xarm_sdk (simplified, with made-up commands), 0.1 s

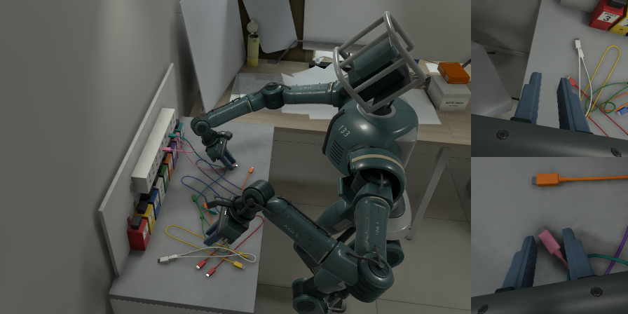R 484 -156 17, -58 1 -81, 1 100 0, 31. L 462 409 262, 57 0 -82, 0 -100 0, 20. Base. Camera 313 1136 1175, 9 -75 -65, -99 -13 2
right.set_servo_cartesian([483.6, -155.6, 16.8, 179.9, -35.5, 179.5])
right.set_gripper_position(239)
left.set_servo_cartesian([462.3, 409.0, 261.5, 180.0, -34.5, 0.3])
left.set_gripper_position(155)
base.move(0.0, 0.0, 0.0)

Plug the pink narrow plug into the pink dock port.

right.set_servo_cartesian([483.5, -155.5, 16.9, 179.9, -35.5, 179.4])
right.set_gripper_position(0)
